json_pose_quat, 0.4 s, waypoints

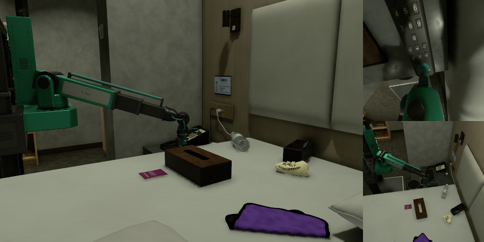R 651 -290 556, 1 0 -100, 0 -100 0, 0. Camera -47 -1568 1007, 47 87 -18, 88 -48 -1
{"arm": {"position": [0.651, -0.290, 0.556], "rotation": [0.001, -1.000, 0.001, -0.004], "gripper": 0.000}}

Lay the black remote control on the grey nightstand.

{"arm": {"position": [0.651, -0.290, 0.517], "rotation": [-0.001, -1.000, 0.001, -0.006]}}
